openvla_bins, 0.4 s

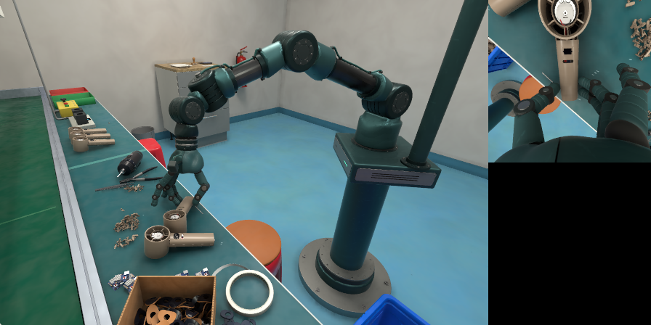R -164 104 697, -5 98 21, -100 -7 7, 31, tips 0 -26 143, 35 79 144, 12 22 146, -12 23 146, -35 79 144. Camera 446, 1 -89 -46

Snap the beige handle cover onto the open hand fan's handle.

128 117 105 145 129 122 67 128 126 128 128 145 118 128 129 128 128 129 128 128 145 118
